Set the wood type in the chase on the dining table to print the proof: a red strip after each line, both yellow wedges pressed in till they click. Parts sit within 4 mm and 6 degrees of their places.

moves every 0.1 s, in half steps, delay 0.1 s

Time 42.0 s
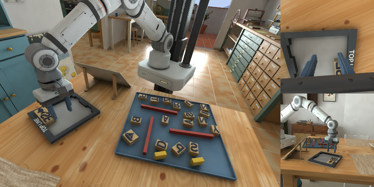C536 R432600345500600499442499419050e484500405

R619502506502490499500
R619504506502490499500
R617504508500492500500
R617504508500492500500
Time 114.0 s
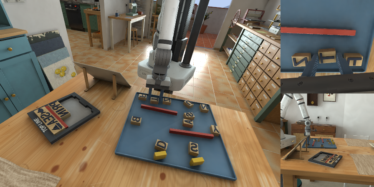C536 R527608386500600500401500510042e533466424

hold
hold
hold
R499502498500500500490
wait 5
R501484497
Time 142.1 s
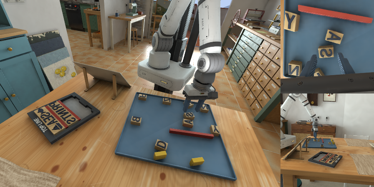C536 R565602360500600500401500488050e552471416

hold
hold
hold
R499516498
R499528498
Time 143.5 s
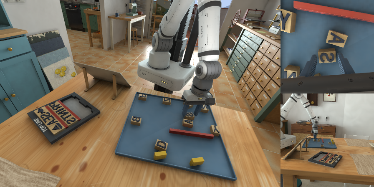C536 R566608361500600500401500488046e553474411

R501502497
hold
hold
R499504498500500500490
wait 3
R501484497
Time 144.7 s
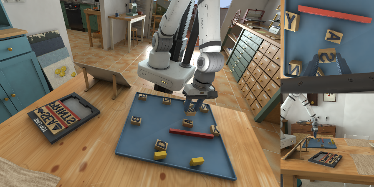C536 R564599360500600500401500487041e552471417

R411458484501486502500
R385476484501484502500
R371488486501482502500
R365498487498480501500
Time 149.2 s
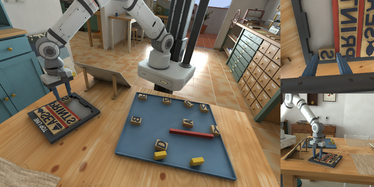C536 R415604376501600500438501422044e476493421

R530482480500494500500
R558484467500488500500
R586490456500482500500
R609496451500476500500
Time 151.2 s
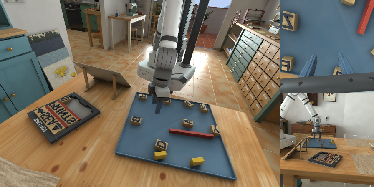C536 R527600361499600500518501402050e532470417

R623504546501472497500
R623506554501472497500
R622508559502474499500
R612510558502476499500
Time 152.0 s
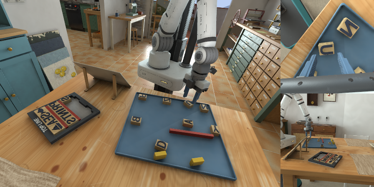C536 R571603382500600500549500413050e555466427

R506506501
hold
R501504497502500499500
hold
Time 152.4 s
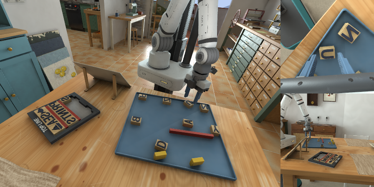C536 R572603383500600500550500413050e555466427

hold
R498514497
R496526498
R496530498
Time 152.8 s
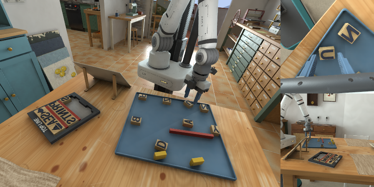C536 R572604383500600501550500413050e555466426

R499524498
R501516497
hold
R501504497
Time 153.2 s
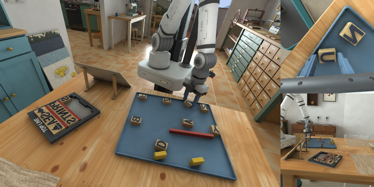C536 R572608383500600501550501413050e557468422

R500504500500500500483
hold
hold
hold
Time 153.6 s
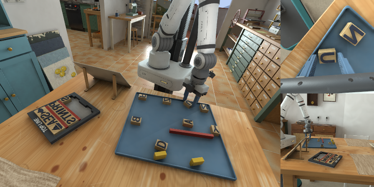C536 R572608383500600501550500413045e557468422

hold
hold
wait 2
R501482497
R498464497
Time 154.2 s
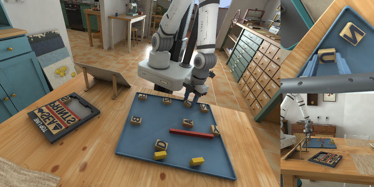C536 R572607383500600501550501413041e556468424

R488456493500502500500
R474462486500506500500
R451472472500512500500
R430480462500516500500
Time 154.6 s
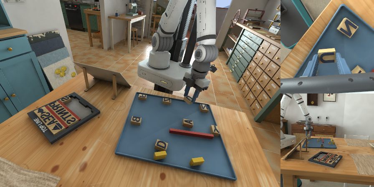C536 R568599381500600500547500412041e553465429

R410490456501520502500
R397496452501524502500
R392500455501526502500
R391502457500526500500
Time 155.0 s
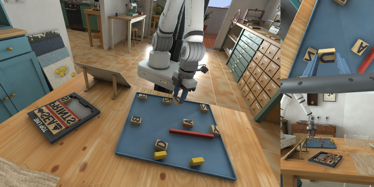C536 R549597372501600501533501406041e545464428

R390504462498526501500
R389504465499526503500
R389504469501524502500
R390504474501524502500
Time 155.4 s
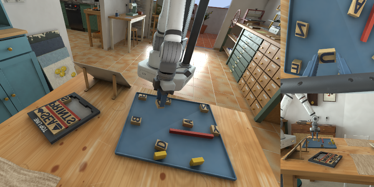C536 R527596365501600501515500401041e535466423

R389504476501526502500
R390504481499526503500
R389504484501526502500
R390504488500526500500
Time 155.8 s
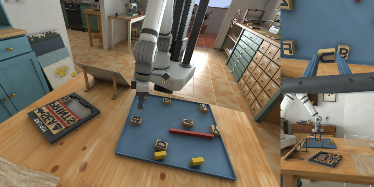C536 R501596361501600501495501400041e522470419

R389504491500526500500
R388504496499524503500
R387504499499524503500
R388502504501526502500
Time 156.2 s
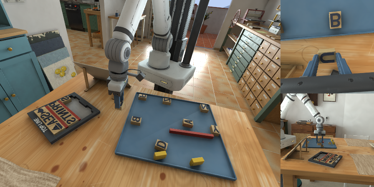C536 R481597360501600500479501402041e514473418

R387502506500526500500
R388504511500526500500
R388504515501526502500
R388504518501524502500
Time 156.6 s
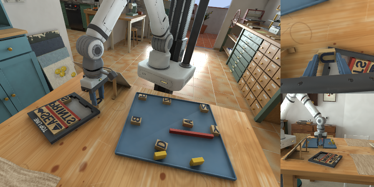C536 R458597363501600500461501408041e502478417

R387506521501524502500
R388510525500526500500
R398516526500524500500
R411520524501520502500
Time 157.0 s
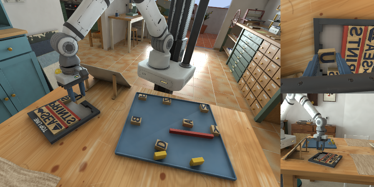C536 R434597368501600500445501416041e490484418

R438522519501514502500
R462520511501508502500
R483514504
hold
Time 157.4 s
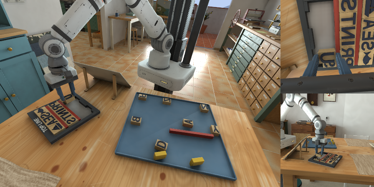C536 R422601371501600501438501422041e481491419

hold
hold
hold
R499518498
R499532498
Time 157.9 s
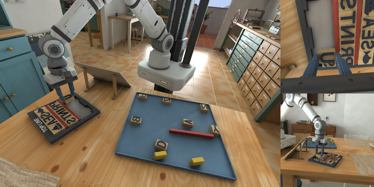C536 R422601371500600501438501422041e481490419

R499538498
R499530498
R494520499
R492514498
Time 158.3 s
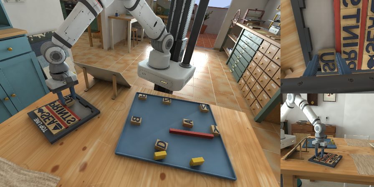C536 R422608372501600501438501422041e479493418

R493508497
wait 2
R499504498
R502502499498500501510
R502502499500500500503
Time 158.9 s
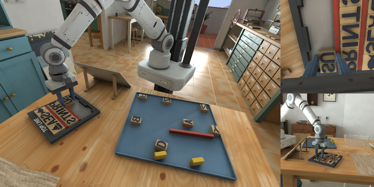C536 R421608371501600501438501422041e478494417

hold
R501494497
R501484497
R499480498
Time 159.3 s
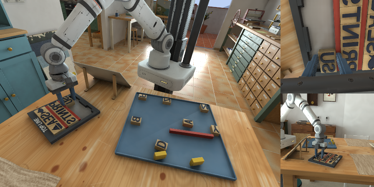C536 R422608372501600501438501422044e478494417

R501484497500500500506
R513484494
R530482488500498500500
R558484479500494500500
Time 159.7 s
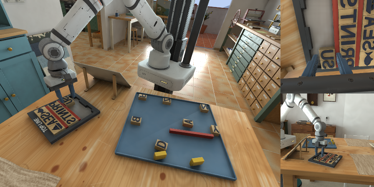C536 R422603371501600501438501422046e480492418

R581490471500492500500
R607494466500490500500
R620498465500490500500
R627502468500490500500
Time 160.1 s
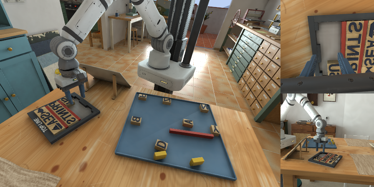C536 R441600365500600500443501418050e493483417

R626502470500490500500
R625502476502488499500
R625502479502488499500
R624504482499490498500
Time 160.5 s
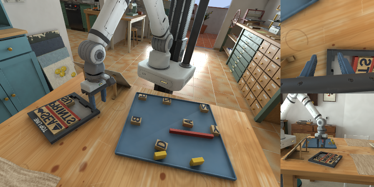C536 R468600360500600501450501414050e506478415

R626504485499490498500
R627504489501488497500
R626504492502488499500
R625502498500490500500
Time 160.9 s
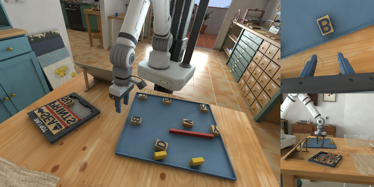C536 R490600357500600501456501410050e516474414

R625502502499490498500
R625502505501490497500
R624504508501488497500
R625504512500488500500
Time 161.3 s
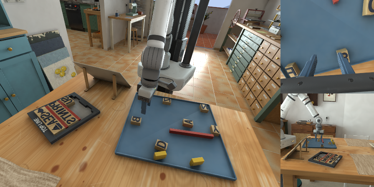C536 R516600358500600501462501407050e529471415

R625504516500490500500
R625504519501490497500
R624502522501488497500
R624502526501488497500
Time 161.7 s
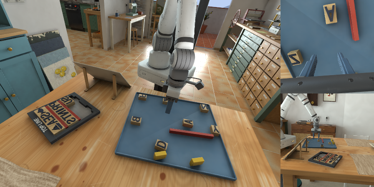C536 R542600361500600500470500405050e541469418

R625502531502490499500
R626506535502490499500
R622508538499490498500
R612510537499490498500
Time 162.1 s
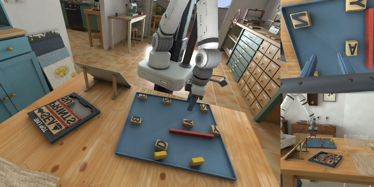C536 R568600368500600501478501403050e553468421

R596512533501492497500
R570514524502494499500
R543514515502496499500
R520510506
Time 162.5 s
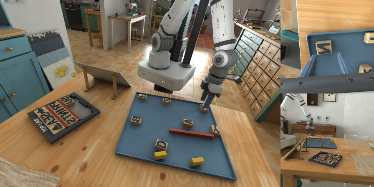C536 R588602375500600500483500401050e563469423

hold
hold
hold
hold
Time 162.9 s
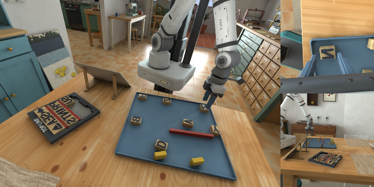C536 R590603376500600501484501401050e564470423

R498516497
R498528497
R499530498
R499524498500498500500
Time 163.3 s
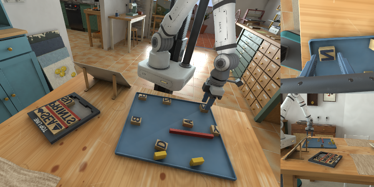C536 R590607376500600501484501401050e565472421

R499516498
hold
hold
R500504500500500500483
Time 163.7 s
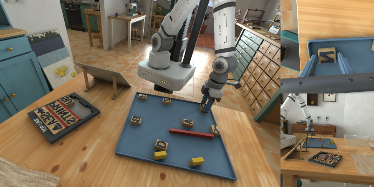C536 R590608376500600501485501401050e566473419

hold
hold
R501502497
hold
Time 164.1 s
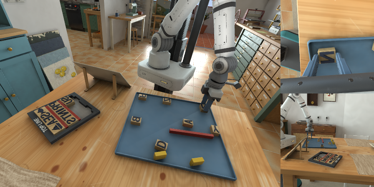C536 R590608376500600501485501401041e566473419

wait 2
R499484498
R498464497
R487456492500502500500
R471462485500504500500
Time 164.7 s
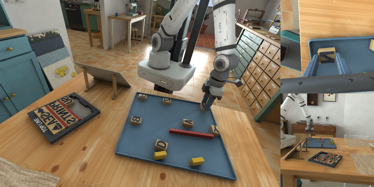C536 R590604376500600500485500401041e564471422

R444472472500506500500
R416480462500508500500
R391490454501510502500
R377496451501510502500
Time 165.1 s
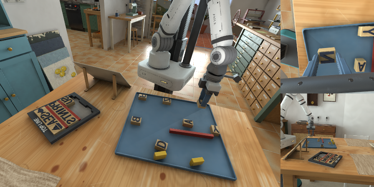C536 R579597371501600500481500402041e557467425

R372500454501512502500
R372502457500512500500
R371504462498512501500
R370504465499512503500
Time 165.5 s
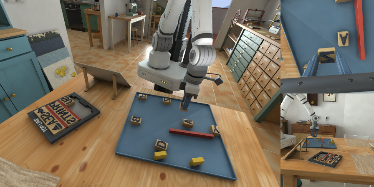C536 R554596362501600501473501404041e545468421

R371504470499512503500
R370504472501512502500
R368504481501512502500
R368504483499512503500
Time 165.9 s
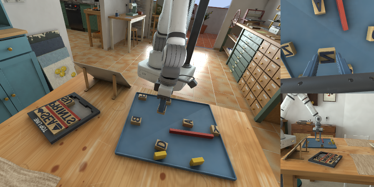C536 R524596356501600501464501407041e531470417

R368504488499512503500
R369504492501512502500
R369504497501512502500
R368504502501512502500
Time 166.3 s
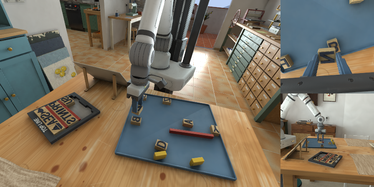C536 R497596355501600501456501410041e518474415

R368504507498512501500
R369504511500512500500
R368504514501512502500
R367504519501512502500
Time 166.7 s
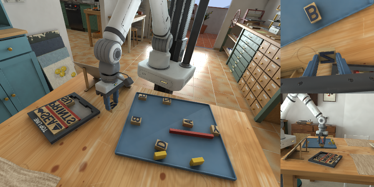C536 R473596356501600500450501414041e508477415

R368506524501512502500
R370508527501512502500
R382516527499512503500
R398522526499510503500
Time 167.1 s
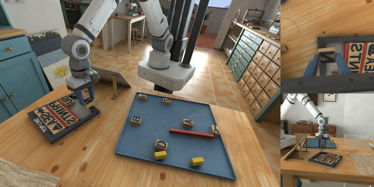C536 R446597362501600501442501418041e494483416

R428522521500506500500
R454520513500504500500
R479514504
hold
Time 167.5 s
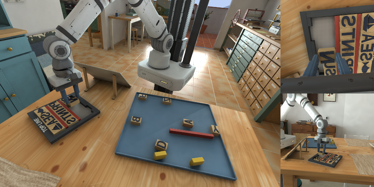C536 R429600366501600501438501422041e485489417

hold
R502502499
hold
hold
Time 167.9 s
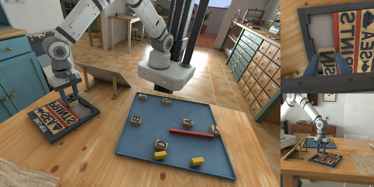C536 R429601367500600500438501422041e484489417

R501518497
R502532496
R501538497
R499532498
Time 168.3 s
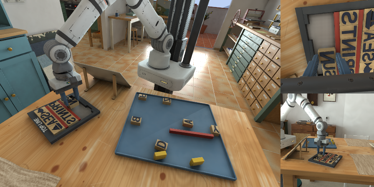C536 R429605367500600501438501422041e483491416

R494522499
R491514497
hold
hold
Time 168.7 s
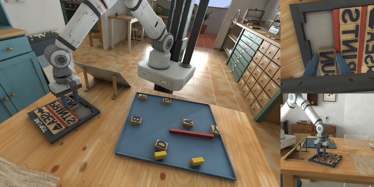C536 R428608367501600501438501422041e482493415

hold
R499502498
R502502499501500502510
R502502499501500502503
R502500499
R500494500
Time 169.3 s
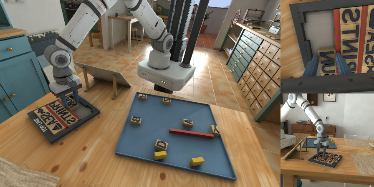C536 R428608367500600501438501422045e482493415

R499486498
R499484498
R502486496500500500506
R512486492500504500500
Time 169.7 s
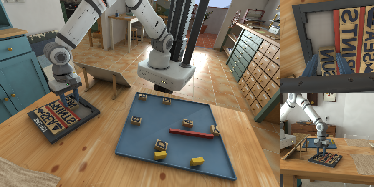C536 R428605367500600501438501422044e483492416

R528484484500510500500
R554484472500520500500
R578488462500530500500
R602494451502538499500
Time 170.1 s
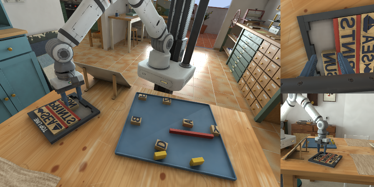C536 R436601363500600501430500428050e489487415

R614498445499542498500
R619502442499544498500
R621504443500546500500
R621504443502546499500
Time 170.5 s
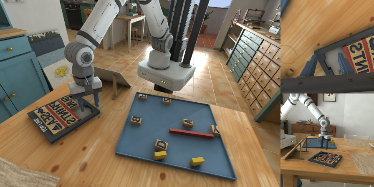C536 R456600353500600501414500449050e498484411

R619504442499546498500
R619504442499546498500
R621504443499546498500
R619504442500546500500
